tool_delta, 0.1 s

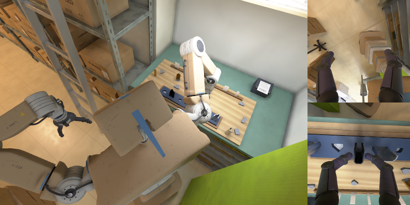R 317 890 528, 0 100 0, -82 0 57, 31, tips 0 -24 145, 0 23 146. L -414 724 287, 0 100 0, 86 0 51, 126, tips 0 75 146, 0 -74 147. Base. Camera 979, 0 85 53, 100 0 0

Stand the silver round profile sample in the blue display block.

R500500479500500500509t500494501i500507501 L500500500500500500500 B500500500
